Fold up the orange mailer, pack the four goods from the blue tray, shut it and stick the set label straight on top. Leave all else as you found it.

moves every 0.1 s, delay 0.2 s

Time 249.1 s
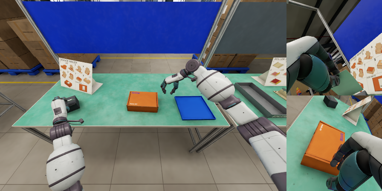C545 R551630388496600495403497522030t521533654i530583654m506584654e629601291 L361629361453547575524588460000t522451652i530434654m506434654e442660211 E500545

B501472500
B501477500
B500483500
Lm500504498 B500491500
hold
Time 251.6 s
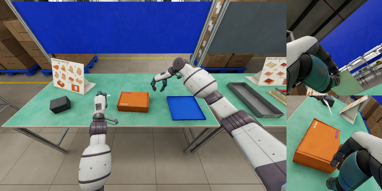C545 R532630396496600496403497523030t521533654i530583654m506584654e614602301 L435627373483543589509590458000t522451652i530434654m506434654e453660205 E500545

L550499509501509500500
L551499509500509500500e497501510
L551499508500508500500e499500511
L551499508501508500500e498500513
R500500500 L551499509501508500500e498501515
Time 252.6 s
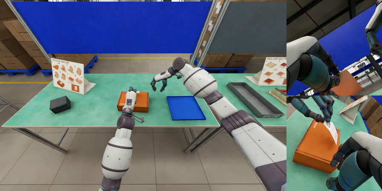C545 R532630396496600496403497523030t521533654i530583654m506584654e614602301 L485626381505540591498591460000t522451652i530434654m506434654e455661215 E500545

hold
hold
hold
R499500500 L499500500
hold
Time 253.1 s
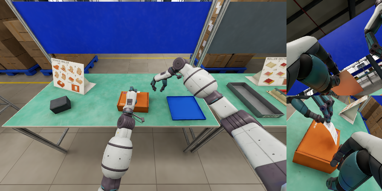C545 R532630396496600496403497523030t521533654i530583654m506584654e614602301 L485626382505540591498591460000t522451652i530435654m506434654e454661216 E500545

hold
Lm500505497
hold
L500507503498500500500
L500519507494499500500
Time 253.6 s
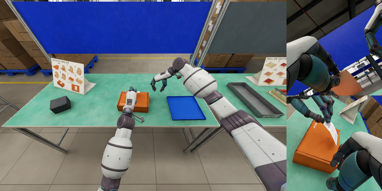C545 R532630396496600496403497523030t521533654i530583654m506584654e614602301 L485626382505540591498591460000t522451652i530435654m506435653e454661216 E500545

R489500501 L499523506493499500500
R469502503 L499518500493499500500
R454503504 L499514495493500500500
R449503505 L499512493494500501500
R450502505 L499511493495500501500
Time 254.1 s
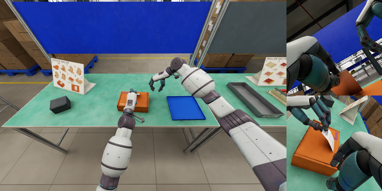C545 R523630396496600496403497523030t521533654i530583654m506584654e606603305 L485635383504550587498587450000t522451652i530435654m505435653e448661217 E500545

R452503505500500500500e470499516 L501511493494500500500
R454504504 L500509495495500500500
R456508503
R462513499 L500501499
R473519496
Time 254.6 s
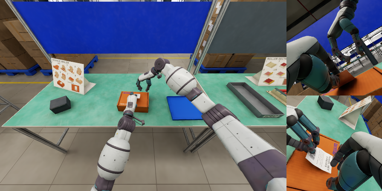C545 R497632399496600495403497523030t521533654i530583654m506584654e590603313 L485640379503557582498582443000t522451652i530435654m505435653e442661216 E500545

R485517496
R495509498
hold
hold
Li500507497m501503498
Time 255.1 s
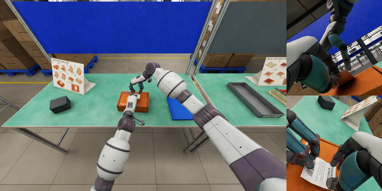C545 R487639398496600495403497523030t521533654i530583654m506584654e585606312 L485640379503557582498582443000t522451652i530435654m505435653e442661216 E500545

hold
hold
hold
L500499500
hold
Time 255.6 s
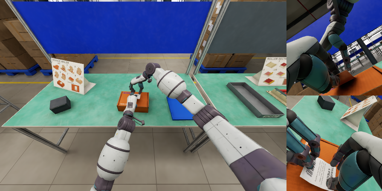C545 R487639398496600496403497523030t521533654i530583654m506584654e585606312 L485640379503557582498582443000t522451652i530435654m506434653e442661216 E500545

hold
hold
R498504497
R496507494
R497510495
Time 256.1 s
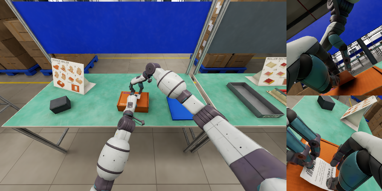C545 R487639397496600496403497523030t521533654i530583654m506584654e585607312 L485640379503557582498582443000t522451652i530435654m506434653e442661216 E500545

R499511498
R500512500
R500512500
R500512500
R500511500
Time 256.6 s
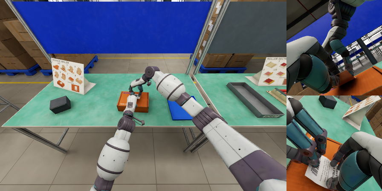C545 R486645396496600495403497523030t521533654i530583654m506584654e584609310 L485640379503557582498582443000t522451652i530435654m506434653e442661216 E500545

R500507500
R500507500t500500499
hold
hold
Rt501500500m500500501 L500500500t500495499i499504499m500503499
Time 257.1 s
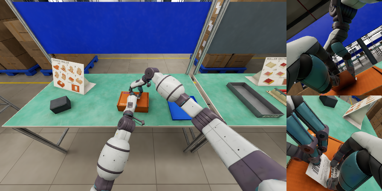C545 R486647396496600496403498523030t521533653i530583654m506583654e584610311 L485640379503557582498582443000t522451652i530435654m506435653e442661217 E500545

Rt501503500i500499500 Lt500498500i500502500m500501500
Rt501509499i500495499m500498500 Lt500501500i500499500m500499500
Rt502515497i500492498m500497499
Ri500492498m500496499 Li500499499m500499499
R501506500t500506499i500497500m500497500 Lt500501500i500499500m500498500
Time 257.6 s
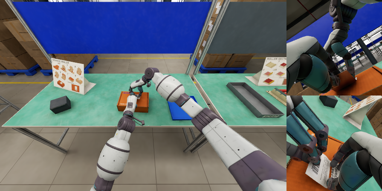C545 R485647396496600496403497523022t522538652i530579653m506582654e584610310 L485640379503557582498582443000t522453653i530434654m506434653e442661216 E500545

Rt499497501i500502501m500500501 Lt500504500i500497500m500496500
Rt498487503i500508502m500503502 L500500501t500509500i500491501m500492501
Rt499486503m500504502 Lt500515500i500487501m500488501
Rt499485503m500505503 Lt499518500i500487501m500488501
Rt499486502 Lt499515500i500491500m500491501
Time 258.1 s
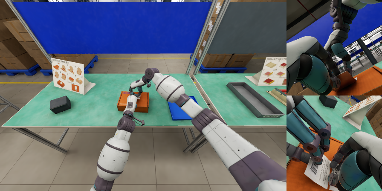C545 R485647396495600496403496523020t522540652i530581654m506581653e584610310 L485640379503557582498582443014t522460652i530426654m506426653e442661217 E500545

Rt498486502m500505502 Lt499511500
Rt498488502m500505502 Li499498500
Lt500502500
Lt500499500
Rm500504502 Lt499497500
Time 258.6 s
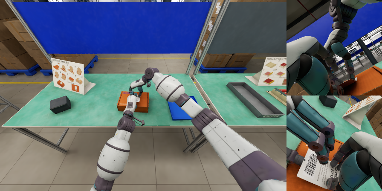C545 R485647396496600496403497523031t521531653i530583655m506583654e584610310 L485640379503557582498582443039t522476653i530417655m506417654e442661217 E500545

Lt499495501
Lt499495501
Rt499495500m500504501 Lt499495501
L500500499t499496500
Rt499496500 L499500496t499496500
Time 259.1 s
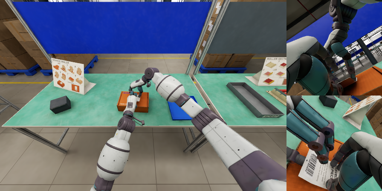C545 R485647396496600496403497523033t521530654i530583655m506583655e584610311 L485640379503557582498582443033t521471654i529417655m506417654e442661217 E500545

Rt499497501 L499500495
L499499495
Rt499498501 L500498494t499499499
Rt499499500m500502501 L500498493
Rm500501500 L500498492
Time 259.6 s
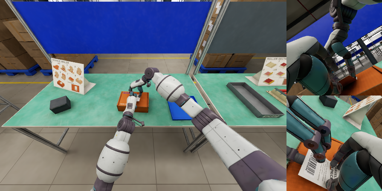C545 R485647396496600496403497523034t522530654i530583655m506586655e584610310 L484640377503557582498582443030t522468654i529417655m506417654e442661214 E500545

Rt498500500m500499500 L499498492
L499498493
Rt498502500m500498500 L498498491t498501499
Rt499503500 L496493481e479497488
Rt500506499i500498500m500498500 L491488475498501500500t500501500e458494490
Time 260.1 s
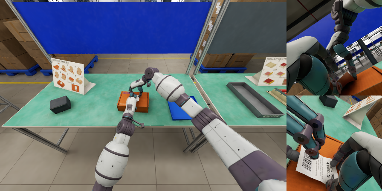C545 R485647396496600496403497523035t521529654i530583655m506585655e584610311 L484639373503557582498582443030t521467653i529417655m506417654e441660210 E500545

Rt501511498i500495499m500497499 L475488484493502501500t500501500e441491505
Rt501512498i500494499m500496499 L461492499487504502500e434487521
Rt501508498i500497499 L452494508483505502500t501501500e436483529
Rt500503500i500501500 L449493510481505502500e438479531
Rt499498500i500503500 L448493510481505503500t501501501e430470535
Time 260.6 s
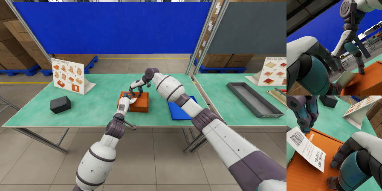C545 R485647396496600496403497523021t522539652i530578654m506582654e584610310 L469635367505570571493572430031t520468653i529417655m506417654e413655215 E500545

Rt499497501m500501501 L448493511481506503500
Rt499496501i500502501 L446494512481505502500t500500501
Rt499496501i500502501 L446494512481505502500
Rt499495501 L447494511481505502500t500499500
L448494511482505503500
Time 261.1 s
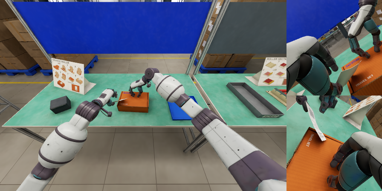C545 R485647396496600496403497523022t522539652i530581654m506582654e584610310 L440632371507590543483544412032t521469654i529417655m506417654e375633233 E500545

L463496508487504502500
L484498504
hold
Ri500501500
Rt499495501 Lt501499499
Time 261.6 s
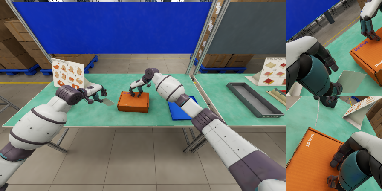C545 R485647396496600496403497523023t522539652i530582655m506581654e584610310 L424631373506597526477526406031t521469654i529417655m506417654e360618240 E500545

hold
hold
L501502501
hold
Lt499500501
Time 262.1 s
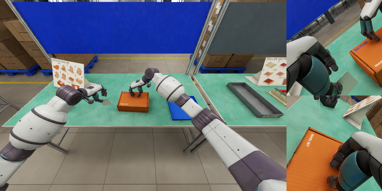C545 R485647396496600496403497523023t522538652i530583655m506582654e584610310 L425631373506596526477526406030t522468653i529417655m506417654e361618240 E500545

hold
Lt499501501
hold
hold
hold
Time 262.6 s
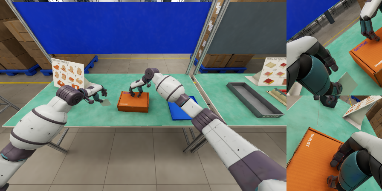C545 R485647396496600496403497523023t522538652i530583655m506582654e584610310 L425631373506596526477526406031t521468654i529417655m506417654e361618240 E500545

hold
hold
Lt500500499
hold
hold
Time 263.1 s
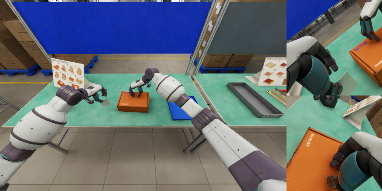C545 R485647396496600496403497523023t522538652i530583655m506582654e584610310 L425631373506596526477526406031t521469654i529417655m506417654e361618240 E500545

hold
hold
hold
hold
hold
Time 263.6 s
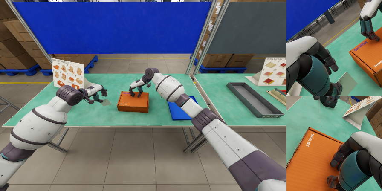C545 R485647396496600496403497523023t522538652i530583655m506582654e584610310 L425631373506596526477526406031t521469653i529417655m506417654e361618240 E500545

Lt500500501
hold
R502501500 Lt500498500i500503500m500503500
R502493500 Lt500494500i500505500m500505500
R501485500 Lt500494500
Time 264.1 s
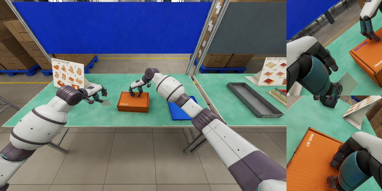C545 R485647396496600496403497523026t522536653i530583655m506582654e584610310 L425631373506596526477526406031t521468654i529417655m506417654e361618240 E500545

R500479500t500498500m500501500 Lt500495500i500505500m500505500
R499483499 Lt500495500i500505500m500505500
Lt500495500i500505500m500505500
R500499500 Lt500495500i500505500m500505500
Lt500495500i500505500m500505500
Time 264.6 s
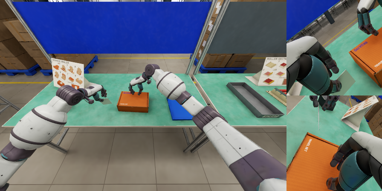C545 R485640396496600496403497523030t521533653i530583655m506583654e585607312 L425631373506596526477526406014t521460653i529425655m506425654e361618240 E500545

Lt500495500i500505500m500505500
Lt500495500i500506500m500505500
Lt500495500i500506500m500505500
R499501499 L500500499t500499500i500503500m500502500
Lt500497499i500502499
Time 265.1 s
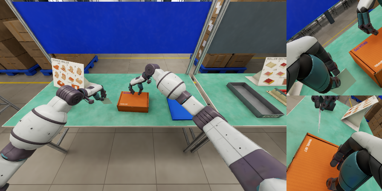C545 R486640396496600496403497523030t521533653i530583655m506583654e585607312 L425631373506596526477526406000t522453654i529433655m506433655e361618239 E500545

Lt500494498i500503498m500500499
R500500500 Lt501491497i500504498m500501499
Lt501493497i500504498
R502500500 L501499500t501492497i500505498m500504498
R518496501 L510489500506499498500
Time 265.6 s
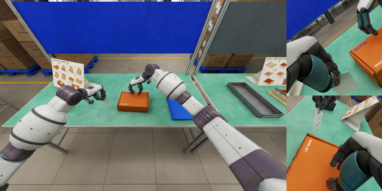C545 R485640396496600496403497523030t521533653i530583655m506583654e585608312 L425631373506596526477526406000t522451653i530434654m506433654e361618239 E500545

R537491501 L522477500513498497500
R549488501e534493492 L531473500517497497500m500503499
R551488500 L535475501518497496500
R549489501 L537485502517497496500
R545490501 L539493503516496496500
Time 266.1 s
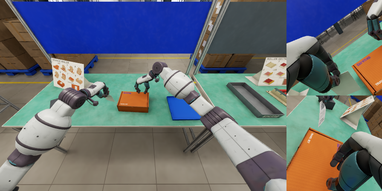C545 R504635396496600496403497523030t521533653i530583655m506584654e597605308 L436620374510588546482547414000t522451652i530435654m506434654e370628237 E500545

R529493502 L542500503515496496500
R511498501 L544503503515496497500
R501500500 L544505503515496497500
L543506503515496496500
L543506503515496496500
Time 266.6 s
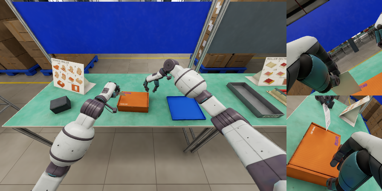C545 R517632396496600496403497523030t521533653i530583655m506584654e605604306 L459618377511571569492570429000t522451652i530435654m505434654e401650231 E500545

L544506503515495497500e578523478
L544505503515495497500e570515481
L543506503514496497500e565510482
L528504502510498498500e545505488
L512503501504500499500e519502494
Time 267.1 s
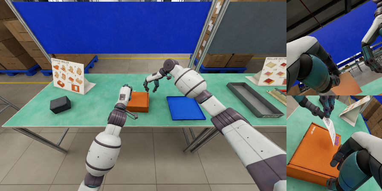C545 R517632397496600496403497523030t521533653i530583655m506584654e605603306 L482620379509550586502586450000t522451652i530435654m505434654e439660221 E500545

hold
hold
hold
hold
hold
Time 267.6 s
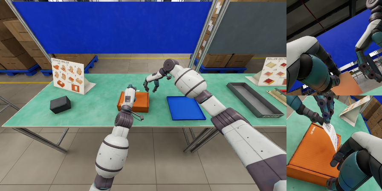C545 R517632396496600496403497523030t521533653i530583655m506584654e605604306 L485620379510547588502588453000t522451652i530435654m505434654e444661219 E500545

R501500501
hold
L500500501
hold
hold
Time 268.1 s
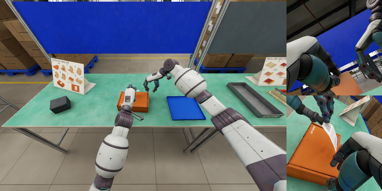C545 R517632397496600496403497523030t521533653i530583655m506584654e605603306 L485620380510547588502588453000t522451652i530435654m505434654e444661220 E500545

L500518506
R497500500 L500534511
R482502502 L500534508498500500500t500493498m501504498
R465502504 L500523501497500500500
R455502505 L498517495496500500500
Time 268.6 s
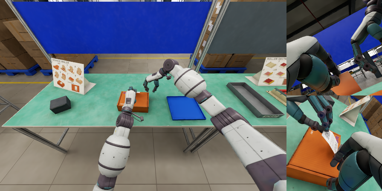C545 R514632397496600495403497523030t521533653i530583655m506584654e603604307 L485630383510548587502588452000t522451652i530435654m506434654e449661218 E500545

R455502504 L497515492496500500500
R460506503 L499513492497500500500
R465510502 L501514492497500500500
R474516500 L501515492496500500500
R481517499 L500514493496500500500
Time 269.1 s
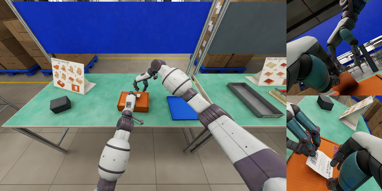C545 R492635399496600495403498523030t521533653i530583655m506584654e587605313 L485639379510553584502585447000t522451652i530435654m506434654e449661213 E500545

R490512499 L499508496
hold
hold
L501500500
R500502499
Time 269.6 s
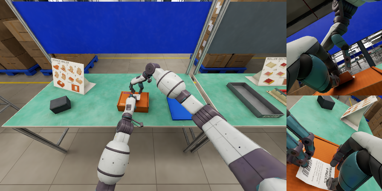C545 R487640399496600496403497523030t521533653i530583655m506584654e584607313 L484643377510556582502583444000t522451653i530435654m506434654e447661211 E500545

R497507497
R495513495e501504497
R496514495
R499512498
R500511500
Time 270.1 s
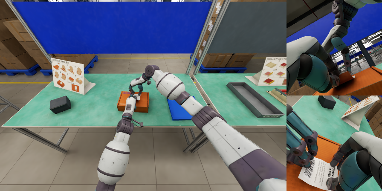C545 R485644397496600495403497523030t521533653i530583655m506584654e584608311 L484643377510556582502583444000t522451653i530435654m506434654e447661211 E500545

R500510500
R500507500
R500505500
R501497500
R500489499t500500501 Lt501495499i500502500m500503499
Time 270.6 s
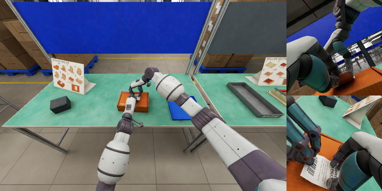C545 R485647397496600496403497523030t521532653i530583655m506583654e583609311 L484643377510556582502583444000t522451653i530435654m506434654e447661212 E500545

R500486495
R499489489 Li500503499
R499498484
R499504485
R500510491
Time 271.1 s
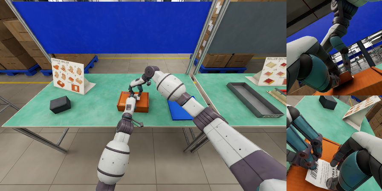C545 R485643393496600496403497523030t521532654i530583655m506583654e586609310 L484643377510556582502583444000t522451653i530434654m506435654e447661211 E500545

R500513498
R500513501
R500513500t500500499
R500512499t499501499 Lt500493498i500504499m500501499
Rm499500501 Lt500491497
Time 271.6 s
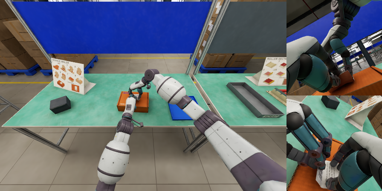C545 R485647391496600496403497523031t522532654i530583655m506583654e587612308 L484643377509556582502583444000t522453654i530435654m506436654e447661212 E500545

R501511500t499502500 Lt500489496
Rt499501500m500501501 Lm500502499
R501509500t500505499i500497499m500499500 Li499504499m500503499
R501505500t500508499i500495499
R501500500t500510498m500498499 Lt500490497
R500494500i500497499
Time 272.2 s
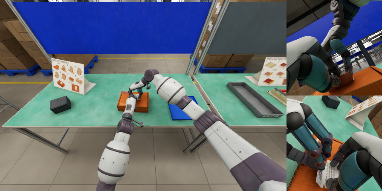C545 R485647391496600496403497523030t522532653i530581654m506584654e587612308 L484643377510556582502583444000t522452653i530435655m506435654e447661211 E500545

R500489501t500503500i500499500m500498500
R502486507t499493502i500505501m500501501 Li500505498
R505488512
R507489515
R507490515t500497500
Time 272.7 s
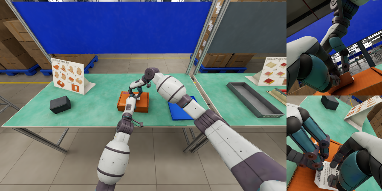C545 R486642392496600496403497523023t521537653i530580654m506582654e586609310 L484642377510556583502583444000t522451653i529435655m506435654e447661211 E500545

R504493509
hold
hold
hold
hold
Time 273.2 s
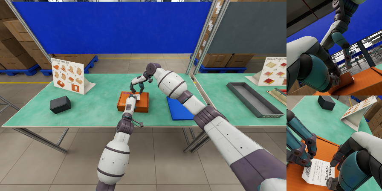C545 R488639397496600495403497523030t521533653i530583654m506583654e586607312 L484642377510556582502583444000t522451653i530435655m506435654e447661211 E500545

hold
R499501501
hold
R499500500
hold
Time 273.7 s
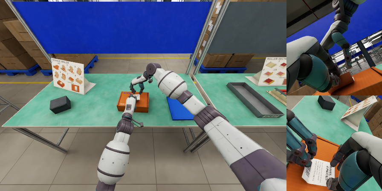C545 R488639397496600496403497523030t521533653i530583654m506583654e585607312 L484642377510556582502583444000t522451653i530435655m506435654e447661211 E500545

hold
hold
L499501500500501500500
L497501501500503500500
L496501501500504500500
L496501501500503500500
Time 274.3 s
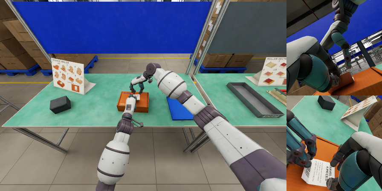C545 R488639397496600496403497523030t521533653i530583654m506583654e585607312 L484643377511556582502583444000t522451653i530435655m506435654e444661212 E500545

L497500501500503500500
L498500501500504500500t499492498
L497501501500504500500
L496501500500503500500
L497501500500502500500
